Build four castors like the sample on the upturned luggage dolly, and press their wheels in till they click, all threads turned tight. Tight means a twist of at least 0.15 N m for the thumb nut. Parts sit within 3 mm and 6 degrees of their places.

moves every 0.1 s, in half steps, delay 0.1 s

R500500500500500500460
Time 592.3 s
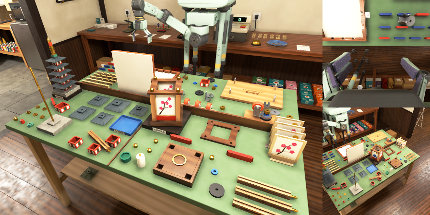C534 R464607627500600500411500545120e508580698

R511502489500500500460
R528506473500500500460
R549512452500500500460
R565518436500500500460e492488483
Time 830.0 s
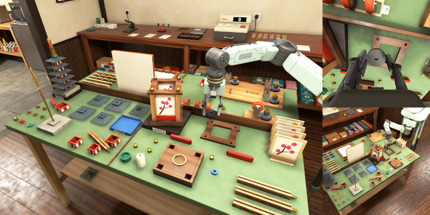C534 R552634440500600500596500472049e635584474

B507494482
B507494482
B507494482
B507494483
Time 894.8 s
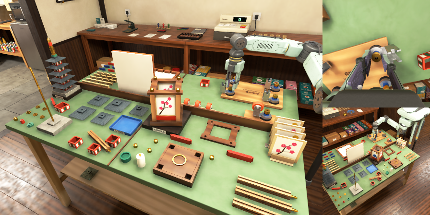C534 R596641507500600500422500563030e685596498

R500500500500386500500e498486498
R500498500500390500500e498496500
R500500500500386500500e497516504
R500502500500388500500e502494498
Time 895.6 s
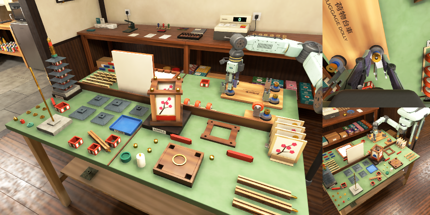C534 R596641507500600500437500422030e684596498

R500500500500496500500
hold
hold
hold
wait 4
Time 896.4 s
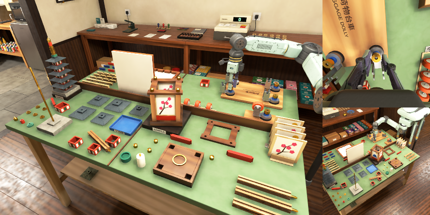C534 R596641507500600500441500419030e684597498

R500500500500548500481e503484496
R500502500500598500500
R502500500500622500500e505470493
R502500500500622500500
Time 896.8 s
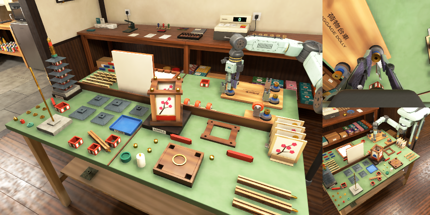C534 R596641507500600500412500452024e684595498

R502500500500624500500e505466491
R502500500500622500500
R502500500500622500500e504464488
R502500500500622498500
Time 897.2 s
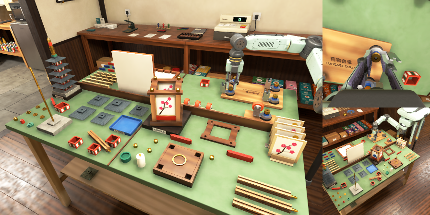C534 R596641507499600500407500537023e685589496

R502500500500624498500e500462488
R502500500500624500500e501482494
R502500500500622500500
R502500500498624500500
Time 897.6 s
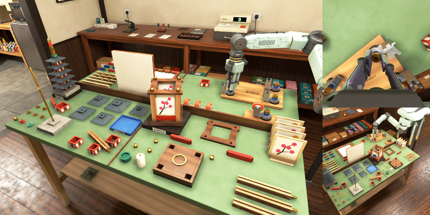C534 R596641507499600500468499595023e686583494

R502500498498624500500e500504502
R500500498500618500500
R498500500500592500500
R500500500500564500500
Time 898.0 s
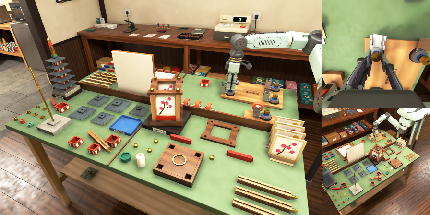C534 R596641507499600500549500587024e686582494

R500500498500532500500
hold
hold
hold
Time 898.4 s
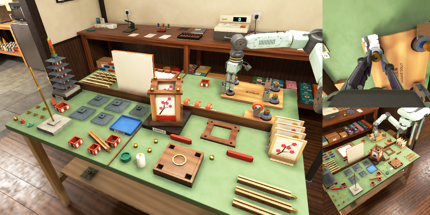C534 R596641507500600501565500576023e686581494

R500500500
hold
hold
R500500500498502500539
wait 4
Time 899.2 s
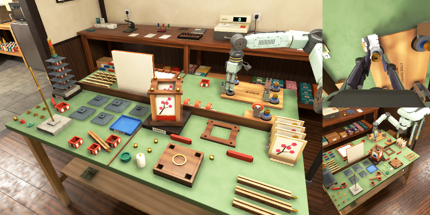C534 R596641507500600500566500575034e686581494

hold
hold
hold
R500488500
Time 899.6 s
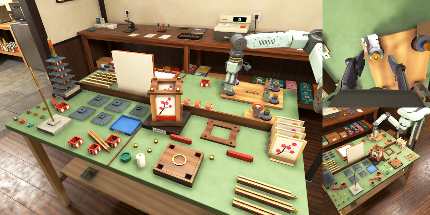C534 R596641507500600500566500575062e686581494

R500466500e498506502
R494444499500496500500e491508505
R486430498500490500500e480490501
R465440493500476498500
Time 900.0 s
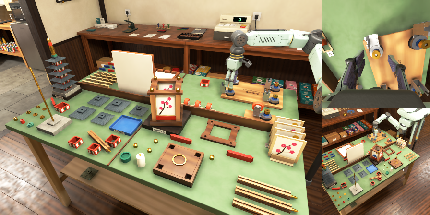C534 R596635507500600500565501576062e685582494

R435462487500458498500
R407486484500440500500
R391498482500430500500e395514516
R391506482500428500500e394512508
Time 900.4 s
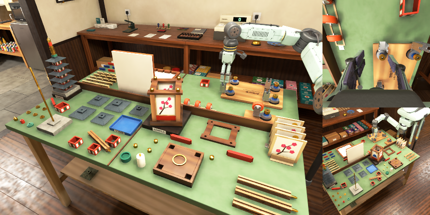C534 R583626505500600500541500591062e672581496

R390510481502428500500e393506498
R390512481502428502500e394508492
R386512481502426502500e391512485
R390514481500426502500e394516480
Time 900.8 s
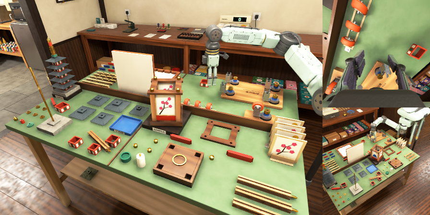C534 R560627501501600500490500599062e648582496

R390514481500426502500
R388514481502426502500
R388514481502426502500
R395520482502432502500
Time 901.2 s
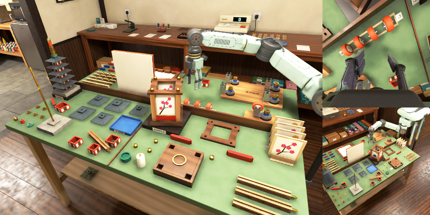C534 R537630497501600499441501580062e625587491

R407526486502438502500e408518445
R431536491502454502500e435516457
R460538497502474502500
R484534500
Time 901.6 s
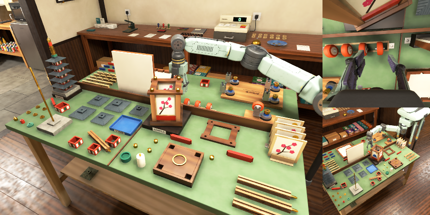C534 R520634493501600499414501551062e605591480

R498516502502498502500
hold
hold
hold
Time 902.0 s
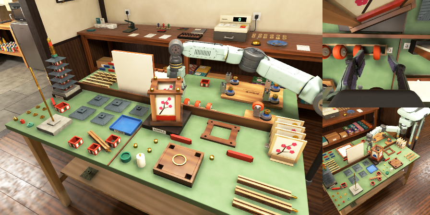C534 R517639493500600500410500544062e605593479

hold
R500518502500502500471
R500536502
R500540502
R500528500
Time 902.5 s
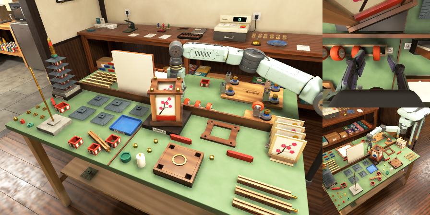C534 R517643493500600500411500545058e605595480

R500514500
hold
hold
hold
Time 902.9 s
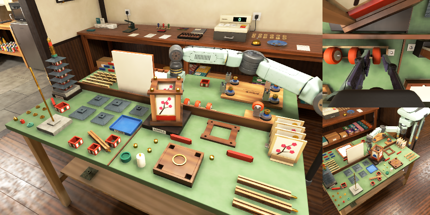C534 R516647493500600500411500545033e605597481

R500500500500500500479
hold
hold
hold
hold
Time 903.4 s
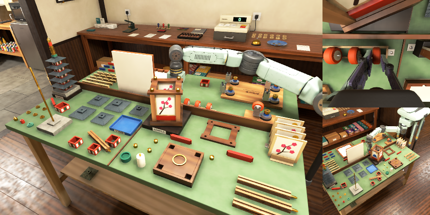C534 R516647493500600500411500545022e605597481

hold
hold
hold
R500490500
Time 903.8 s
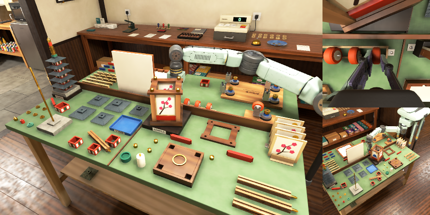C534 R517647493500600500411500545020e605597481

R500468500
R500440500
R498414500e489454476
R508410503500504500500e495448479
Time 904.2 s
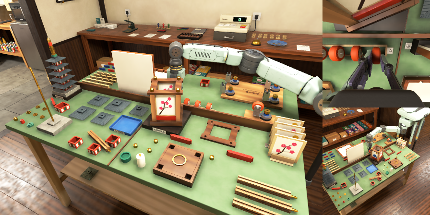C534 R516640494500600500411500545020e605594480

R521418511500512500500
R543442522500524500500
R570466536498538500500
R587484546498548500500
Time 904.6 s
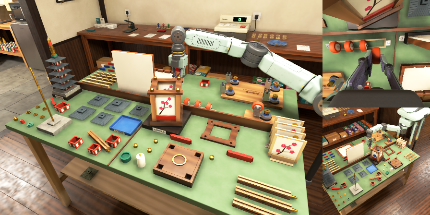C534 R521624496500600501415500553020e607585479

R596488549498554500500
R596490549500554498500e595484543
R598490549500554498500
R596490549498552500500
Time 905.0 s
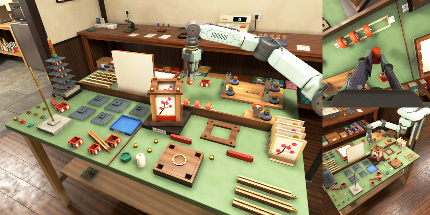C534 R540621505499600501440499580020e626583490

R596492549498554500500
R596490549498554498500e589488516
R594490549498554498500e584484509
R596490549500554500500e586484505
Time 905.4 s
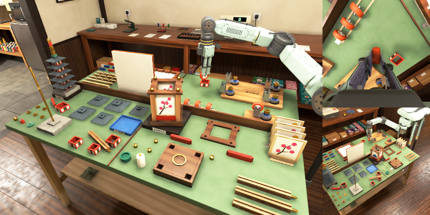C534 R560619516499600500474500597020e645581495

R596492549500552500500
R596492549500554498500
R596494549498554498500
R591502546500552500500e572494493
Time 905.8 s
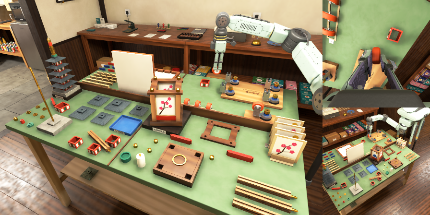C534 R580617526500600500513500599020e663579496

R579510541500544500500e562496492
R559520530500532498500e545502494
R534530517500518498500
R511528506500506500500
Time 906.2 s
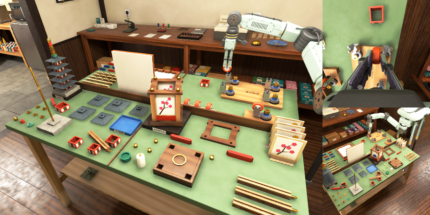C534 R597619534500600500544500590020e676579495

R502514502500502500500
hold
hold
hold
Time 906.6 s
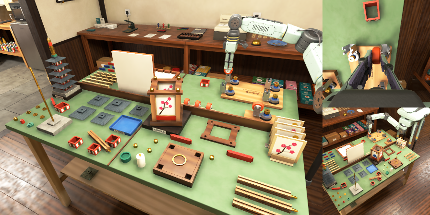C534 R598623535500600500547500588020e677580495

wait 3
R508500513
R515502526500498500500
R518504533
R516506530500498500500
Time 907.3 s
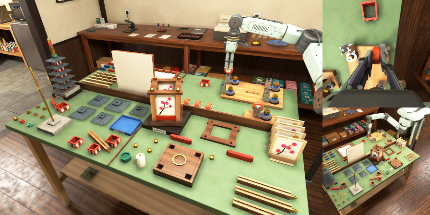C534 R600623538500600500546500589020e677581496

R511512524
R506520513e504504501
R501524504
R502524500
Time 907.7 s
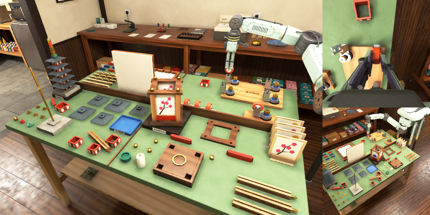C534 R602625543500600500545500589020e677583496

R500524500
R500524500
R500522500
R500522500
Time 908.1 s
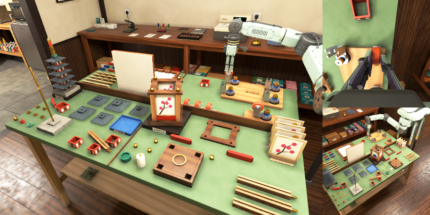C534 R602631543500600500545500589020e679585497

R500524502
R500524502500502500500
R500520502
R502526502
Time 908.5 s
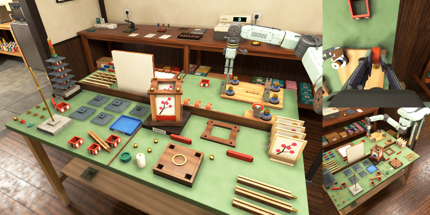C534 R602635543499600500546500589020e679587497

R502530502e504508501
R502534502e504508501
R502534502e506510501
R502532502
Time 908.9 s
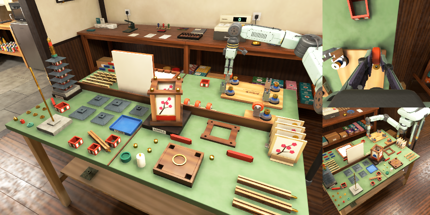C534 R602635543499600501546500589020e679587497

R502522500
R504510501
R504500501
R504492501
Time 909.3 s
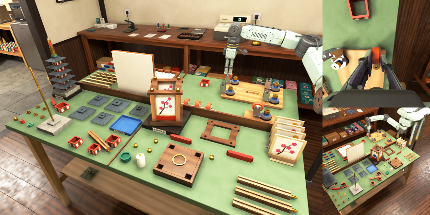C534 R602635543499600501546500589020e679587497

hold
R502492500
hold
hold
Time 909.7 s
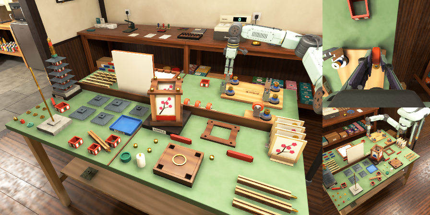C534 R602635543499600500546500589020e680587497

R502494500498500498540
R502494500498500498540
R500494500500500498540
R498500500500498498537
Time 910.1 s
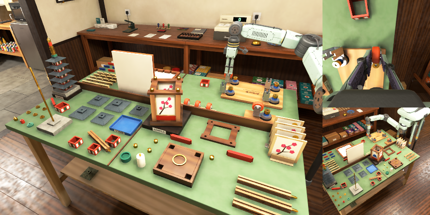C534 R602633543499600500547501588028e680587497

hold
hold
hold
hold
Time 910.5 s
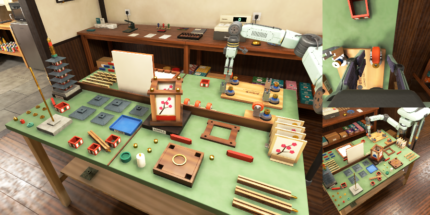C534 R602634543500600500546500589062e679587497

R500488500
R500466500
R491446493500496500500e485470494
R476440481500486500500e477466493
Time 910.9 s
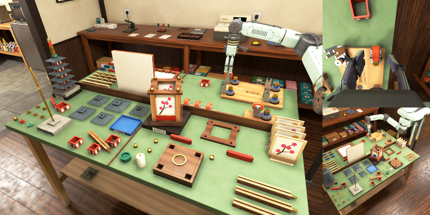C534 R602629543500600500546500589062e678586497

R454452464500472498500e466474496
R432474447500456498500e455488502
R416488434500448498500e445496505
R409494427500444500500e441498504
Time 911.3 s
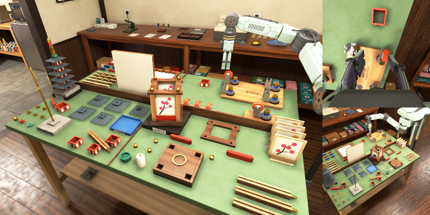C534 R591621535500600500524500597062e672580496

R409494427500442500500e437500502
R413494430500442500500e434500499
R411494430500442500500e430502497
R407494427500442502500e424502494
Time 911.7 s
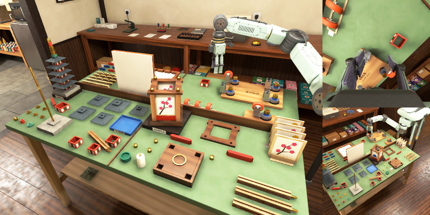C534 R573619520501600501482500598062e659580497

R411494430500444502500e420502491
R409494429500442500500e417502485
R412494432500444500500e418502481
R411494428500444500500e415502474
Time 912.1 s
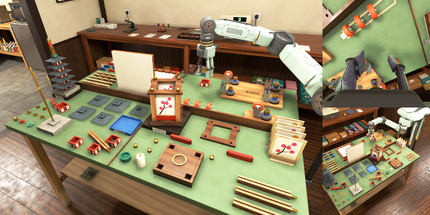C534 R554618505501600501444500583062e642580494

R411494430500444502500e415506471
R414496432500446502500e420502465
R427512442500454502500
R447538459500468500500
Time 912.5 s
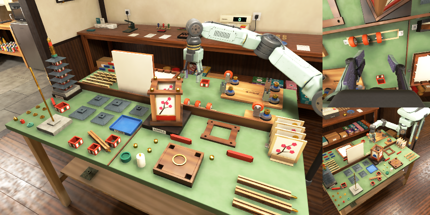C534 R536617490500600500416500554062e624581488

R472568480500482500500
R491590495e504542517
R500588498e513538520
R502568500
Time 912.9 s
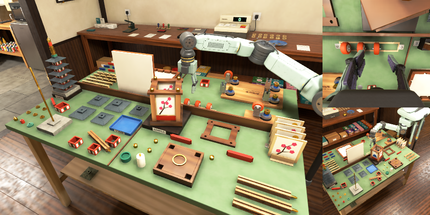C534 R530630486501600501410500544062e618587487

R500538500
R500516500
hold
hold
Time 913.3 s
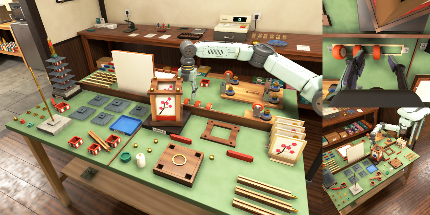C534 R530640486500600501410500544062e619592489

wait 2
R500516502500500500471
R500534502
R500538502
R500528500
